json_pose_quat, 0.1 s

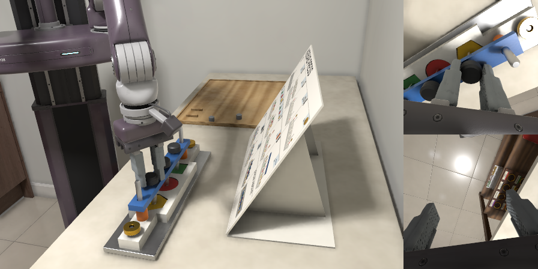R 332 -110 310, 0 0 -100, 0 100 0, 94. L 538 222 94, -1 1 -100, 35 -94 -1, 29. Base. Camera 1166 206 465, -89 17 -42, 22 97 -6
{"right": {"position": [0.332, -0.110, 0.310], "rotation": [0.001, 0.000, -1.000, 0.001], "gripper": 0.094}, "left": {"position": [0.538, 0.222, 0.094], "rotation": [0.005, -0.984, -0.176, 0.005], "gripper": 0.029}, "base": [0.000, 0.000, 0.000]}

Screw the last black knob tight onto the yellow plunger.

{"left": {"position": [0.538, 0.222, 0.093], "rotation": [0.004, -0.985, -0.170, 0.005], "gripper": 0.000}}
